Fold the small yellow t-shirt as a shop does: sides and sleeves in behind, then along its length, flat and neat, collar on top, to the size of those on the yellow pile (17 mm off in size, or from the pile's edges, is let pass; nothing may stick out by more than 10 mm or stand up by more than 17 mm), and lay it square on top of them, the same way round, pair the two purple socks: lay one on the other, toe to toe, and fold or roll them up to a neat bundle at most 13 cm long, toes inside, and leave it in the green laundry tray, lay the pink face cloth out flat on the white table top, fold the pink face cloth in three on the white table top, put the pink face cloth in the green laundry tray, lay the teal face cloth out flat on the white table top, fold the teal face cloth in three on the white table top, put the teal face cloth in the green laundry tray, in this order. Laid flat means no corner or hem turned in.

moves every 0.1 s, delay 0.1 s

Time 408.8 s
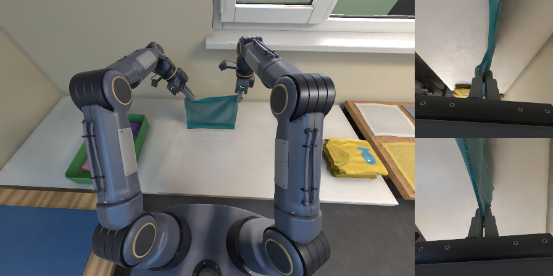C555 R536625384500600500520500598003e547553307 L484625387557582494509500600005e444556314 E503555

R499515476 L499515476e499488489
R499515476 L498514475
R499515475 L498515474
R499515476 L498515475
R500515478 L498516476
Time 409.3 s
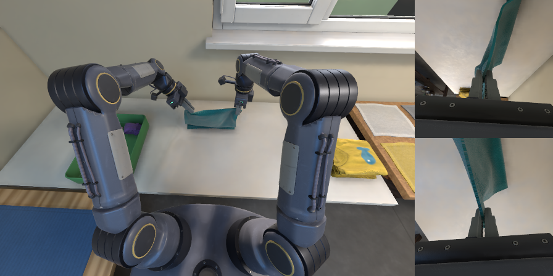C555 R535634373500600500521500598003e549547300 L483633375557582495509500600005e441550308 E503555

R500515480500501500500 L498516478
R499516480 L499516480
R499516480 L499516480
R500516481 L499516480500500500500
R500516482500500501500 L498516480
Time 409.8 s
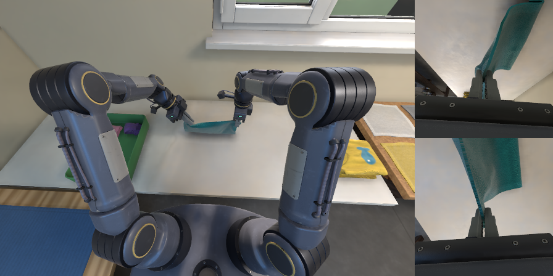C555 R535643362500600500522500598003e550544296 L483642364557582494509500600005e439548304 E503555

R500517481 L498516480
R499516481 L499516481500500500500
R499516481 L499516481
R500516482 L498516480
R500516481500501501500 L498516480500500500500
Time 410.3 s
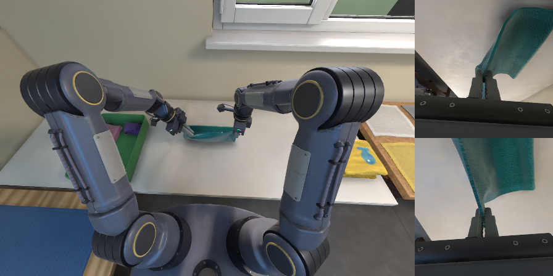C555 R534652353499600500522500598003e550543294 L482651354558582494510500600005e437547303 E503555

R499516481 L499516480500500499500
R499516481 L499516480
R500517481501500500500 L498516480
R500516480 L498516480
R500516481501501500500 L499515480500500499500
